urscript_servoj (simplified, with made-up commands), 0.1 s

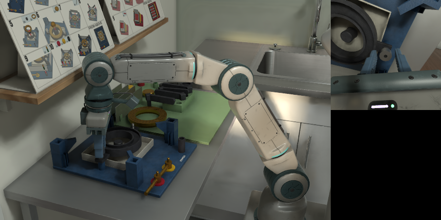R joints -22 24 15 62 -8 91 15, 531 277 79, 6 0 -100, -34 94 -2, 38. Torso joints 107. Base. Camera 58 1060 623, 31 -84 -43, -94 -34 -1
servoj([-0.3821, 0.4263, 0.2645, 1.0818, -0.1420, 1.5959, 0.2670])
rq_move(167)
set_torso([0.107])
set_base([0.000, 0.000, 0.0000])

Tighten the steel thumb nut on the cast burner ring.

servoj([-0.3310, 0.4342, 0.3481, 1.0802, -0.1777, 1.6010, -0.1906])
set_base([0.000, 0.000, 0.0001])
